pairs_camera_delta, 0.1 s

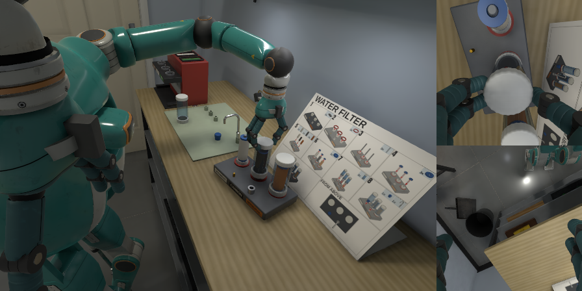R -142 88 255, -5 83 56, 4 -56 83, 126, tips 0 -75 146, 12 74 147, -12 74 147. L 141 -10 745, -4 83 55, 93 -17 32, 43, tips 0 30 145, 12 -31 146, -12 -29 147. Base. Camera 571, 5 -83 -56

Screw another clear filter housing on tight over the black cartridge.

R: position x=+0 y=-1 z=+0 | L: position x=+0 y=-2 z=+3 rotation rx=-0.8 ry=+22.3 rz=+15.3 grip=-15 thumb thumb_x=+0 thumb_y=-24 thumb_z=-8 index index_x=+0 index_y=+20 index_z=-5 middle middle_x=+0 middle_y=+20 middle_z=-6 | base forward=+0 left=+0 turn_left=+0.0
